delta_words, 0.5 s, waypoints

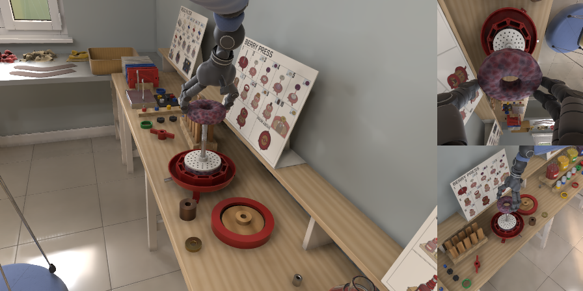R -8 382 903, -17 90 40, -95 -5 -30, 113, tips 0 -71 177, 15 68 178, -15 60 178. Base. Camera 1452, 4 50 86, 100 -8 0

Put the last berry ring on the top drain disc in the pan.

R left 2 down 99 away 2 tipaway 0 close 15t500518501i500485501m500487500 B500500500
